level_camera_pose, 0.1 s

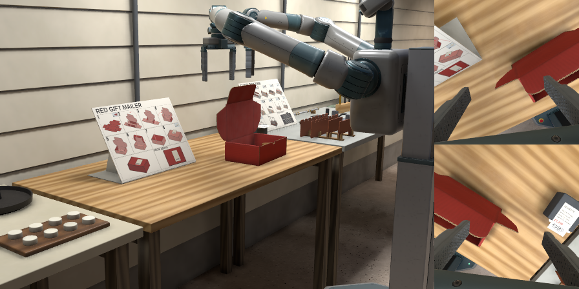R 151 181 2421, 0 100 0, 17 0 99, 121. L 7 181 2205, 0 100 0, 85 0 53, 122. Base. Camera 534, 0 21 98, 100 0 0
R538545855500600500517500599121 L502545801500600500585500553122 B500500500

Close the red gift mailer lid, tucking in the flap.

R540551854500600500516500599121 L504551799
